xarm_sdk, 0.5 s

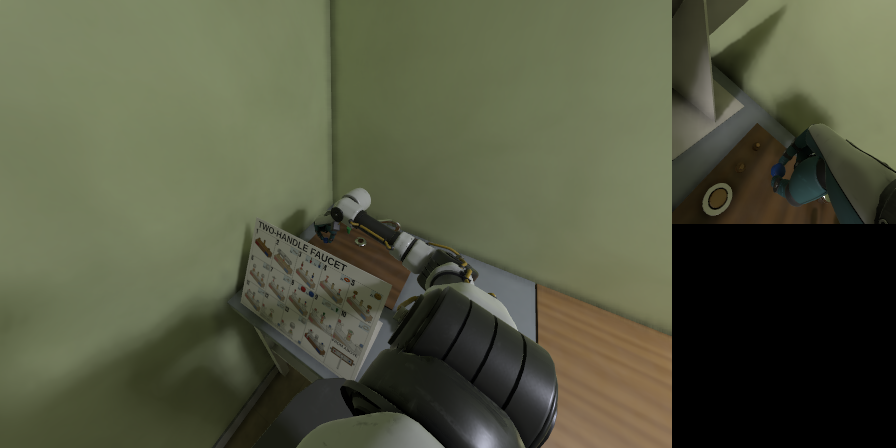R 465 -474 89, 0 0 -100, 97 26 0, 7, tips 15 30 124, 16 61 125, 6 44 68, -10 40 60, -21 40 55. Base. Head -48 42. Camera 47 -68 689, 50 -55 -67, -74 -67 0
arm.set_servo_cartesian([465.3, -473.6, 89.1, 179.9, 0.3, 104.9])
arm.set_gripper_position(64)
arm.move_thumb(15.2, 30.2, 124.0)
arm.move_index(15.5, 61.1, 125.1)
arm.move_middle(6.3, 43.9, 68.2)
arm.move_ring(-9.7, 40.4, 60.4)
arm.move_little(-20.7, 39.7, 54.5)
base.move(0.0, 0.0, 0.0)
head.move(-48.0, 42.0)

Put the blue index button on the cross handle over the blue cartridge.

arm.set_servo_cartesian([458.5, -413.0, 168.3, 180.1, 0.4, 133.8])
arm.set_gripper_position(0)
arm.move_thumb(16.2, 41.3, 121.0)
arm.move_index(16.8, 51.4, 122.8)
arm.move_middle(6.3, 44.0, 63.3)
arm.move_ring(-9.8, 41.4, 57.4)
arm.move_little(-21.1, 40.8, 51.2)
base.move(-0.2, 0.1, 0.0)
head.move(-47.8, 42.0)
